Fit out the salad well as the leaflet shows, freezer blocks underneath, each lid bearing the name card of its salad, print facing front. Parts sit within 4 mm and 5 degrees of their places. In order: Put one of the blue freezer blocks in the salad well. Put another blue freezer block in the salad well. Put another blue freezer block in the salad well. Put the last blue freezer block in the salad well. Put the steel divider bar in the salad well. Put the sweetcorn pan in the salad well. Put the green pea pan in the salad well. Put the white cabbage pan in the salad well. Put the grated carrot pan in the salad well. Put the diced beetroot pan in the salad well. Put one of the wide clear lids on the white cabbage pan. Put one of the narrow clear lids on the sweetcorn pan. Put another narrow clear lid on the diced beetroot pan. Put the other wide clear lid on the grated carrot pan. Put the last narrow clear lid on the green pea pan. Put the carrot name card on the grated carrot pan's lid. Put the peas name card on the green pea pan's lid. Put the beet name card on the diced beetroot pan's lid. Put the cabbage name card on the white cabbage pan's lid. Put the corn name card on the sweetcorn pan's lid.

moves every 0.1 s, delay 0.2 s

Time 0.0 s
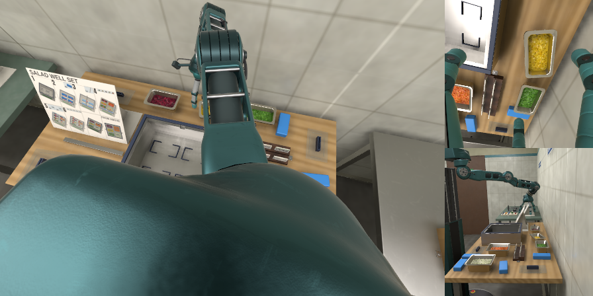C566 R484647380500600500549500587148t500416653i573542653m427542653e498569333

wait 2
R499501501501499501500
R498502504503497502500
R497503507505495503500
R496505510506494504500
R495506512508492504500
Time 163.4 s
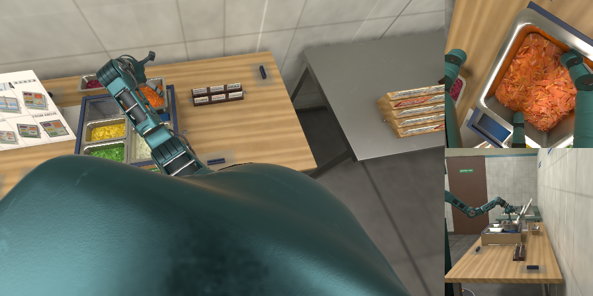C566 R422646382495595531517532407135t500416652i562536657m437536657e467618298

R503514498500501501500
R503523498
R501524499
R500521499
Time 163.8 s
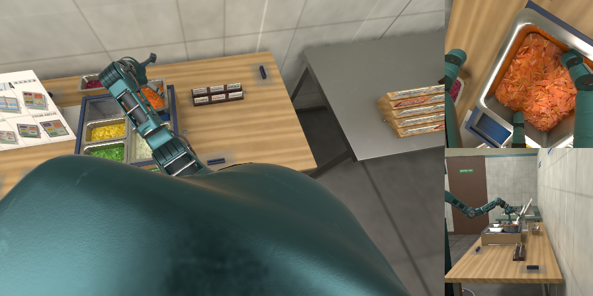C566 R423649381495595531516532407135t500416652i562536657m437536657e468619297

R500515499
R500506499
hold
hold
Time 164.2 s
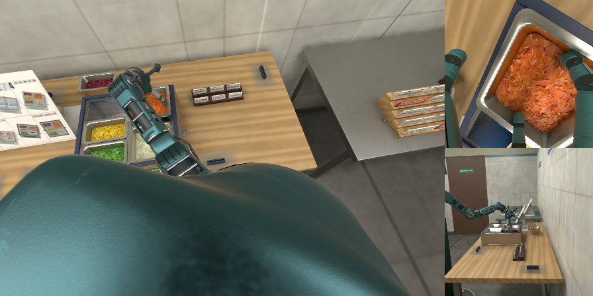C566 R423658381494595532516532407135t500416652i562536657m437536657e469621295

hold
hold
hold
R500501499
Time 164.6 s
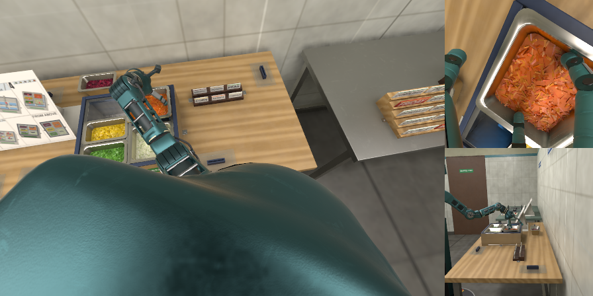C566 R423659381494595532516532407135t500416652i562536657m437536657e469621295

R499504499500499501500
R500507498
R500506499
R501505499
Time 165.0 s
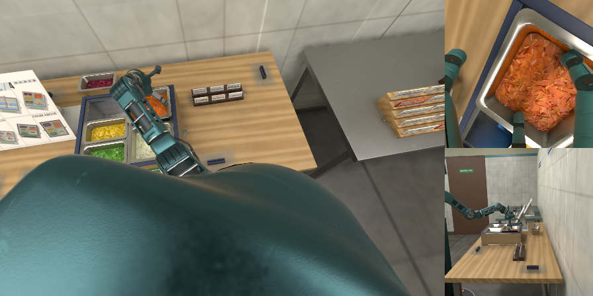C566 R423660381494595532516532407135t500416652i562536657m437536657e470621295

R501503499
R501501500
R501500501
R501500501
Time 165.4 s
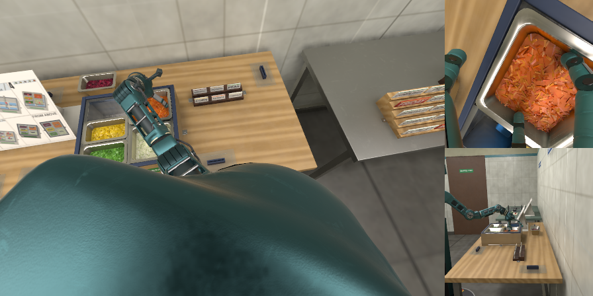C566 R423663381493595532516533407135t500416652i562536657m437536657e470622294

R501501499
R500501498
R500501498
hold
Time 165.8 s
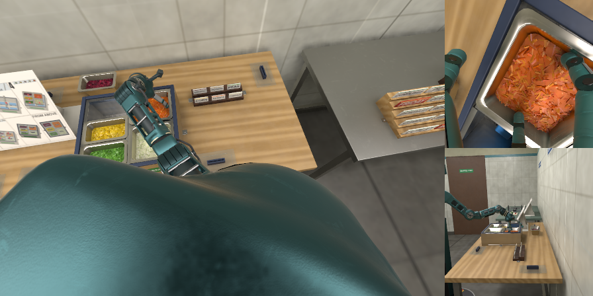C566 R423664382493594532516533407135t500416652i562536657m437536657e470622294

R500500498
hold
hold
Rt500505500i528516484m473516484
Rt500512500i509505493m491505493
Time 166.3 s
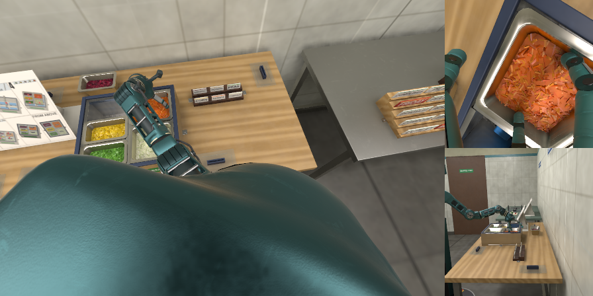C566 R423665381494595532517533407135t500416652i562536657m437536657e470622294

Rt500515500i502501495m498501495
Rt500513500i498499497m502499497
Rt500506500i497498499m503498499
Rt500504501i491495502m509495502
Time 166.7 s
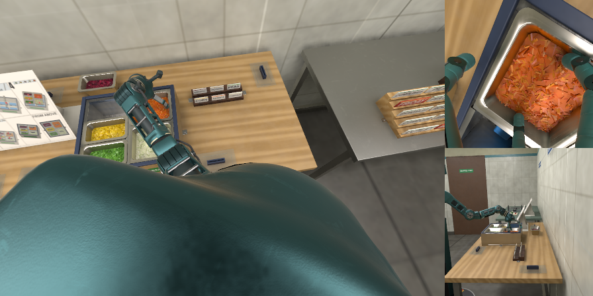C566 R423665381493595532516532407126t500430653i563536653m438536653e470622294

Rt500515501i476486501m523487501
Rt500497500i500500499m500500499
Rt500498499i503502498m497502498
hold
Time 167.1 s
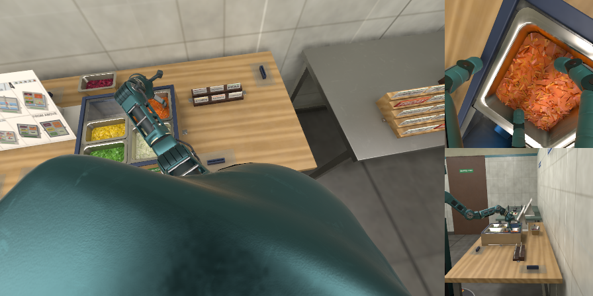C566 R423665381493595532516532407097t500441654i548528654m452528654e470622295

R500498500i503502499
R500490500
R501479501
R509470506500502500500
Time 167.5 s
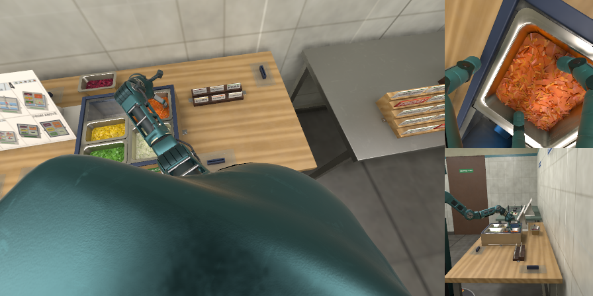C566 R423664381493595531516532407113t500435653i556532652m444532652e470622295

R520466511500505500500
R534473519500508500500
R543483524500510500500
R549493525500510499500
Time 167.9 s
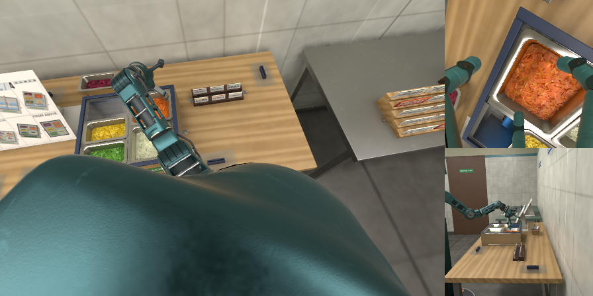C566 R428652384494595532512533406113t500435653i556532652m444532652e470621297

R551497524500511499500
R552499522500511500500
R553499520500511500500
R554499518500511500500
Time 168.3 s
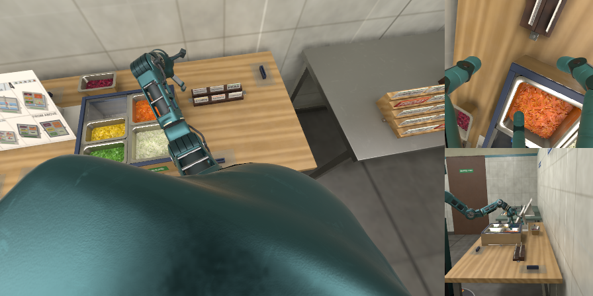C566 R448649394500595532498532405113t500435653i556532652m444532652e476619302

R554499516500511499500
R555499514500511499500
R555499512500511500500
R555499509500511500500
